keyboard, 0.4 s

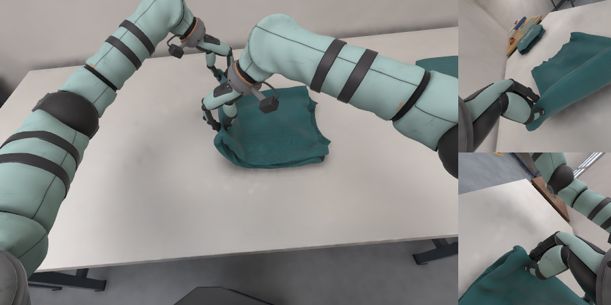R -43 359 326, 0 100 0, -99 0 12, 3, tips 12 29 104, 18 44 105, 5 46 105. L -45 359 508, 0 100 0, -97 0 -23, 2, tips 15 -34 103, 21 -48 105, 3 -49 105. Base. Head 18 42. Camera 1269, -6 81 58, 100 7 0

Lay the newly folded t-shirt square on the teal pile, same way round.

R> a2 r41 s1 x3 L> a8 r41 s1 x1
